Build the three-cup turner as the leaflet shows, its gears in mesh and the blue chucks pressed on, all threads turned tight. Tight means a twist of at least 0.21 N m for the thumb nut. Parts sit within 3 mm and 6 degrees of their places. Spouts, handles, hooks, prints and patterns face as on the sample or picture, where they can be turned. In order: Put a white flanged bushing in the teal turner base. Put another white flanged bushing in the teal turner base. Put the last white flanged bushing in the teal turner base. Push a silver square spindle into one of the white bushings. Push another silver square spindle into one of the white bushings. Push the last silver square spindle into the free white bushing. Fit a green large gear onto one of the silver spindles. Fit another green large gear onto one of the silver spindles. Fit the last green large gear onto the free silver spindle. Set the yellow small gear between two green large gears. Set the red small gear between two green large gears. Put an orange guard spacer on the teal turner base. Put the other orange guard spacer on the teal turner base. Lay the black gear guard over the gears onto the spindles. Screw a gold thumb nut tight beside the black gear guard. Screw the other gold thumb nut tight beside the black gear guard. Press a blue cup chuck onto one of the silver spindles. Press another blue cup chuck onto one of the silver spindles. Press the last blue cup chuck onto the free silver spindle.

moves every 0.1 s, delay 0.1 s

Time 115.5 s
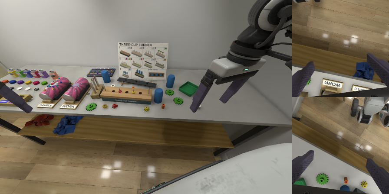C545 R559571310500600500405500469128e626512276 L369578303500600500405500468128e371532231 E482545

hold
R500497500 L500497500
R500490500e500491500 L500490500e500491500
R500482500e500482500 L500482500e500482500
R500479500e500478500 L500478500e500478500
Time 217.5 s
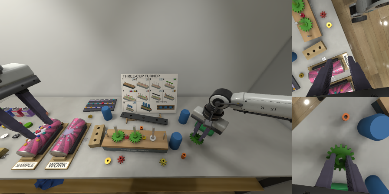C538 R567621321500600501433500574024e615529267 L422564293500600500477500403037e366531256 E510538

R470456500499494500500
R468461500500493500500
R464468501500492500500
R458477501500491500500e473486516
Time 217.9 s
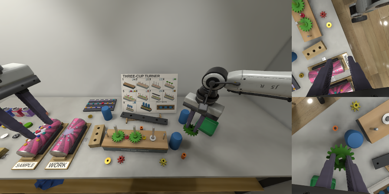C538 R553602321501600500426500567024e608520271 L422564293500600500477500403037e366531256 E510538

R454486502500491501500e469490518
R452493501500491501500e467495519
R454498501500492500500
R465501501500494500500
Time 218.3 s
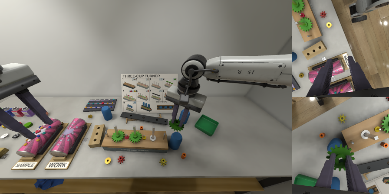C538 R534594321500600500417501556024e595516279 L422564293500600500477500403037e366531256 E510538

R477501501500496501500
R489500500
hold
hold
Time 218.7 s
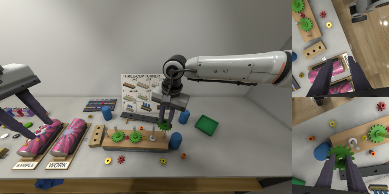C538 R522595321500600500414501551024e586517283 L422564293500600500477500403037e366531256 E510538

hold
R497501500
R492501500
R484502501
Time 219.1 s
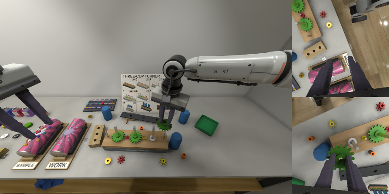C538 R522595321500600500414500551024e586517284 L422564293500600500477500403037e366531256 E510538

R478503501
R477504500
R481505500
R488505501
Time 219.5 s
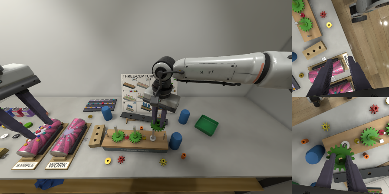C538 R513596321501600499414501551024e578518286 L422564293500600500477500403037e366531256 E510538

R495506501
R499506500
R500506500
R500504500
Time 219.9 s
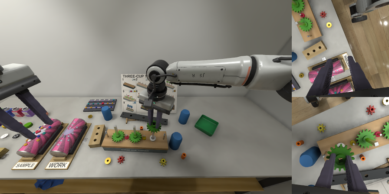C538 R510599322500600500414500551024e576519287 L422564293500600500477500403037e366531256 E510538

R500502500
R500501500
hold
hold
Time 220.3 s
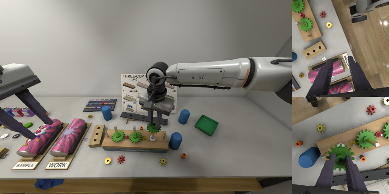C538 R510600322500600500414500551024e576520288 L422564293500600500477500403037e366531256 E510538

R500503500
R500506500
R500512500
R500517500
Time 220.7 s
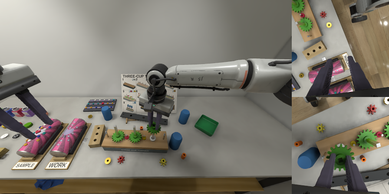C538 R510602322500600500414500551024e576521288 L422564293500600500477500403037e366531256 E510538

R500520500
R500520500e497506502
R500521500
R500521500
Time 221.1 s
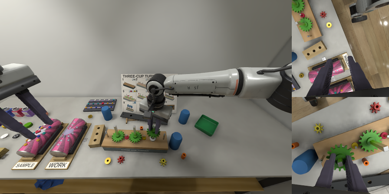C538 R510611322500600500414501551024e575524289 L422564293500600500477500403037e366531256 E510538

R500521500
R500520500
R500518500
R500515500
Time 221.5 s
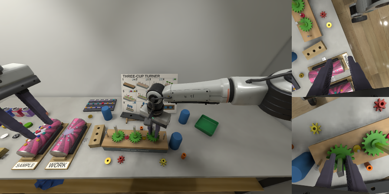C538 R510620322500600500414500551024e574529290 L422564293500600500477500403037e366531256 E510538

R500510500
R500505500
R500502500
hold
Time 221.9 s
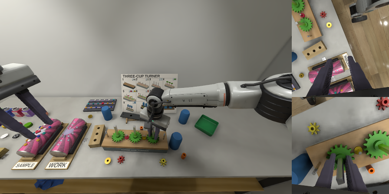C538 R510624322500600500414500551024e573532290 L422564293500600500477500403037e366531256 E510538

hold
hold
R500500500500500500513
hold
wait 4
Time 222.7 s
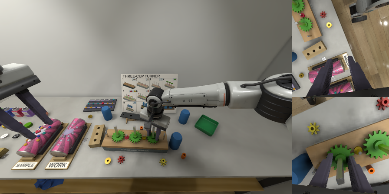C538 R510624322500600500414500551037e573532290 L422564293500600500477500403037e366531256 E510538

R500498500
R500493500
R500485500
R500471500
R500459499
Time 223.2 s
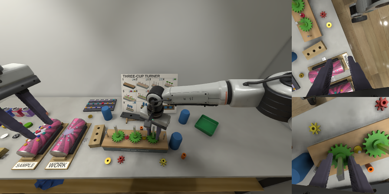C538 R510621322500600500414500551037e574530290 L422564293500600500477500403037e366531256 E510538

R499457495500501500500
R497460489500503500496
R494468477500506500500
R492479467500509500500e501478493
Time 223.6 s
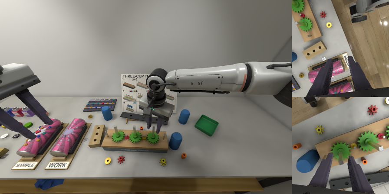C538 R509603319500600500415500553037e576520288 L422564293500600500477500403037e366531256 E510538

R495495465499510500500
R501509469499511500500
R510525479499510500500
R517537487499509500500
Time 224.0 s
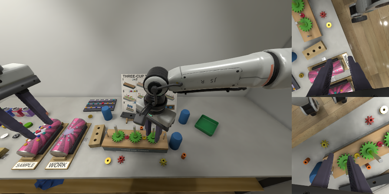C538 R508599305500600501424500565033e578514285 L422564293500600500477500403037e366531256 E510538

R520543491499508500500
R521544492500508500500
R521543493500508500500
R519539493500507500500e510516500
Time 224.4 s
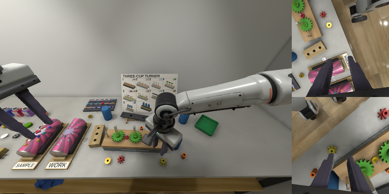C538 R516617300500600500433500574033e584521286 L422564293500600500477500403037e366531256 E510538

R514529495500505500500e506511500
R508518497500503500500
R504508499
hold
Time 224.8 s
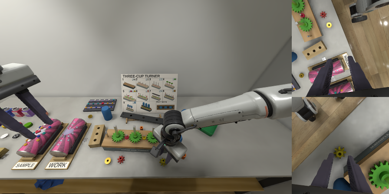C538 R522630298500600500439500580033e587527286 L422564293500600500477500403037e366531256 E510538

hold
hold
R499506500
R499513500
R500518500
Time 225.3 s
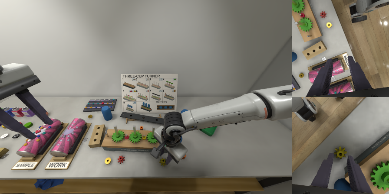C538 R523632298500600500440500580033e587528286 L422564293500600500477500403037e366531256 E510538

R500518500
R499514499
R499507500
R500503500
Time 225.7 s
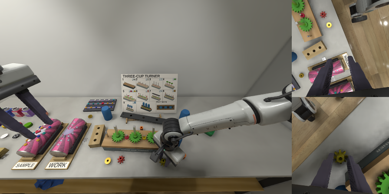C538 R522639298500600500440500580033e585533287 L422564293500600500477500403037e366531256 E510538

hold
hold
R500500500500501500467
hold
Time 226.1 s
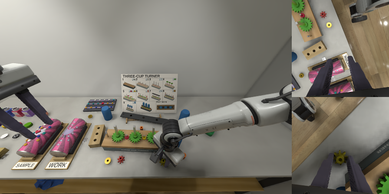C538 R522640298500600500440500580033e585533287 L422564293500600500477500403037e366531256 E510538

R500500500500500500500
hold
hold
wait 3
R498491501500501500500
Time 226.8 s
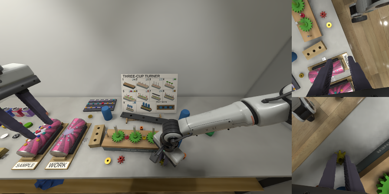C538 R522640298500600500440500580017e585533287 L422564293500600500477500403037e366531256 E510538

R494482501500502500500
R485473502500506500500
R476467504500509500500
R471465505500511500500e479481503
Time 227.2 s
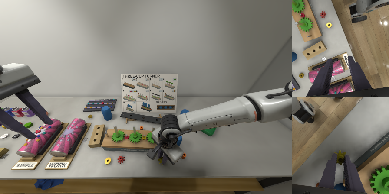C538 R519633298500600500444500583017e584530287 L422564293500600500477500403037e366531256 E510538

R471465505500511500500e479480502
R473468508500511500500
R475472513500512500500
R480480522500513500500
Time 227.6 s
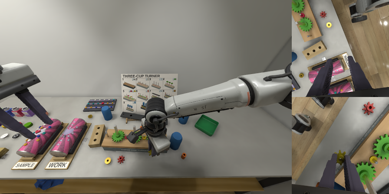C538 R507617301500600500459500591017e575522288 L422564293500600500477500403037e366531256 E510538

R485487531500513500500
R490494536500513501500
R493499536500512501500
R495501528501509500500
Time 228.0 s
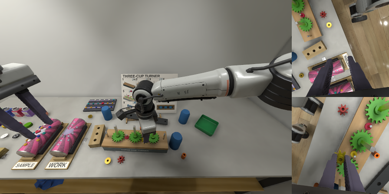C538 R499611313500600499478501598017e567522290 L422564293500600500477500403037e366531256 E510538

R498500518501505500500
R499500508501502500500
hold
hold
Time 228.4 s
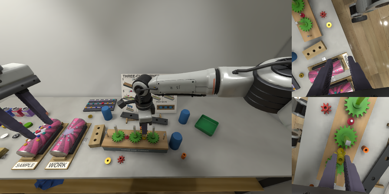C538 R498611322500600499487501599017e563524290 L422564293500600500477500403037e366531256 E510538

hold
R501502500
R500505500
R500509500
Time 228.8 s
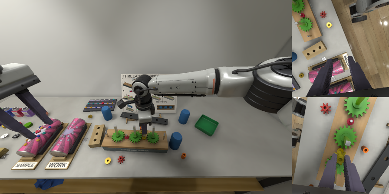C538 R498611322500600500487500599017e563524290 L422564293500600500477500403037e366531256 E510538

R500512500
R500512500
R500511500
R500509500
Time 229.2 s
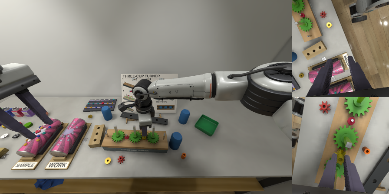C538 R498616322500600500487501599017e563527291 L422564293500600500477500403037e366531256 E510538

R500506501
R500504500
R500503500
hold
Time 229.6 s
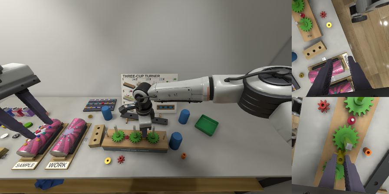C538 R498619322500600500487500599017e562529291 L422564293500600500477500403037e366531256 E510538

hold
hold
R500501500
R500503500
R500506500
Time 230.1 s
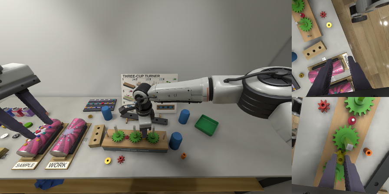C538 R498620322500600499487501599017e562529291 L422564293500600500477500403037e366531256 E510538

R500507500
R500508500
R500508500
R500506500
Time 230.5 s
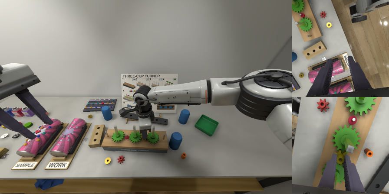C538 R498623322500600500487500599017e562531291 L422564293500600500477500403037e366531256 E510538

R500504500
hold
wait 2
R500501500
R500500500500501500513
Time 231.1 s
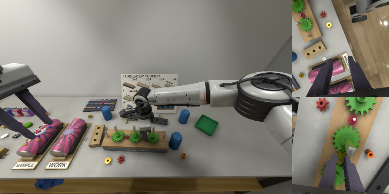C538 R498624322500600500487500599017e562532292 L422564293500600500477500403037e366531256 E510538

hold
hold
hold
R500498500 L501501500500500500496
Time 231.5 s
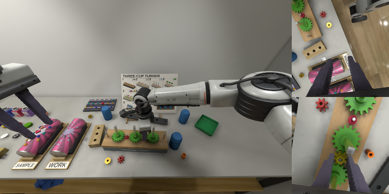C538 R498624322500600500488500599030e562532291 L422564293500600500477500403037e366531256 E510538

R500490500 L504505501
R500480500 L508512501500501500500
R501466500 L515523502500502500500
R500454500e502472495 L522532504500502500500
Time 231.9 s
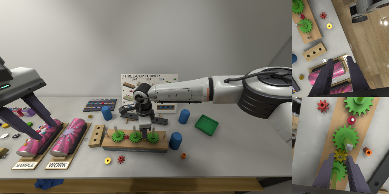C538 R498618322500600500488500599030e562529291 L425568293500600500476500403033e367531257 E510538

R500449500 L526537504500503500500
R500448500 L527539504500503500500
R500448500 L528540505500503499500e509492519
R500447500 L529541505501503499500
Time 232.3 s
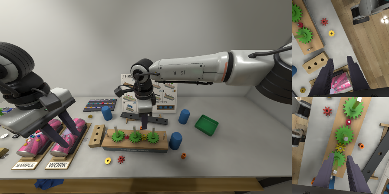C538 R498595322500600500488500599030e564517288 L437585295499600499472499404033e369529263 E510538

R501449499 L528540505501503499500
R504452498 L528540505501503499500
R510459495 L528540506501503499500
R518468490 L529540505500503499500
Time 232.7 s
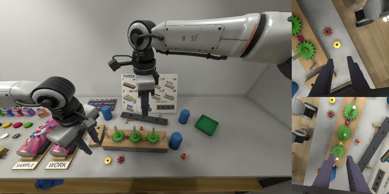C538 R499572321500600500488500599030e564507285 L449603297499600500467500406033e376527276 E510538

R527479484 L529540505500502499500
R535487479 L528540505501502499500e531508532
R540494475 L527538505501503500500
R544499473e545495480 L525535505501503500500
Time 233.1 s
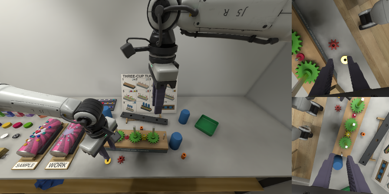C538 R512564313500600500488500599030e577502280 L461621299499600500463499407033e389530291 E510538

R546501473e546497476 L518526504
R546500473 L511515502501501499500
R545500472 L505506501
R545501472 L501502500
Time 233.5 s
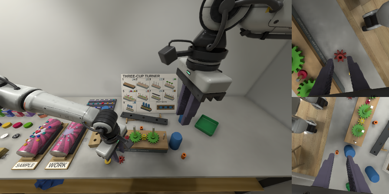C538 R533564301500600501488499599030e598501269 L469631300500600500461500408033e399534300 E510538

R546501472
R546500473e537511464
R546500473e535513461
R546500472e532516459
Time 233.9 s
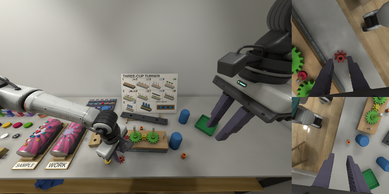C538 R553564289499600501488499599030e616505255 L468631300500600500461500408033e399535300 E510538

R546501472
R546501473
R546500473
R546500473
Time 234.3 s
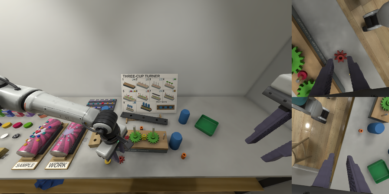C538 R573564277499600500488499599030e630515235 L468631300500600500461500408033e399535300 E510538

R545500474
R541500476
R531500482
R520500489e501509482
